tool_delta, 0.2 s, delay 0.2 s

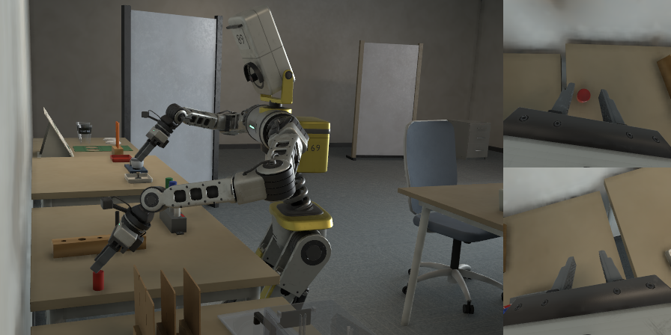R -397 346 2027, -60 77 -22, -35 0 94, 44. L -349 481 1281, -64 77 -6, -10 -1 100, 46. Base. Camera 547, 1 18 98, 100 -4 0

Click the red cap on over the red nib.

R500500500 L489497513 B500500500
